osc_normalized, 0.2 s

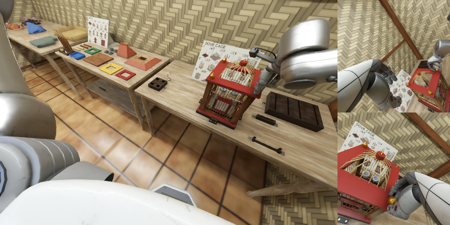R 610 -218 279, 0 -1 -100, 89 -45 0, 21, tips 15 32 134, 27 70 136, 6 69 136, -12 46 60. L 635 150 581, 22 -26 -94, -60 72 -34, 42, tips 14 -22 134, 25 -80 135, 7 -80 135, -11 -80 131. Base. Camera 129 25 584, 61 20 -77, 31 -95 0

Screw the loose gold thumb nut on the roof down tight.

[-0.001, 0.001, 0.017, 0.002, 0.005, 0.463, 0.42, -0.007, -0.021, 0.000, -0.003, 0.022, 0.002, 0.003, 0.035, 0.003, 0.003, -0.010, 0.028, 0.000, 0.000, 0.000, 0.000, 0.000, 0.000, 0.19, 0.000, 0.000, 0.000, 0.000, 0.000, 0.000, 0.000, 0.000, 0.000, 0.000, 0.000, 0.000, 0.000, 0.000, 0.000]
